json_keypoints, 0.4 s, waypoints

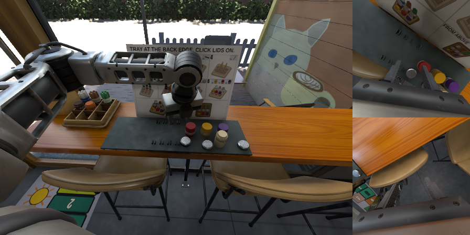R 422 -416 185, 0 0 -100, 0 -100 0, 70. L 439 113 99, 21 15 -97, 57 -82 0, 52. Base. Head 17 43. Camera 119 25 417, 70 22 -68, 29 -96 0
{"right": {"points": [422.1, -415.6, 305.4, 422.0, -370.5, 185.4, 421.9, -460.7, 185.4]}, "left": {"points": [413.7, 95.2, 215.4, 459.8, 83.2, 99.4, 418.5, 142.8, 99.5]}, "base": [0.0, 0.0, 0.000], "head": [0.299, 0.749]}

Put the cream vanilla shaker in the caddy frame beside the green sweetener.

{"right": {"points": [422.5, -415.3, 303.4, 422.3, -370.1, 183.4, 422.1, -460.3, 183.3]}, "left": {"points": [415.5, -15.3, 215.4, 459.6, -33.1, 99.4, 426.1, 31.2, 99.4]}, "base": [-0.1, 0.0, 0.000], "head": [0.296, 0.750]}
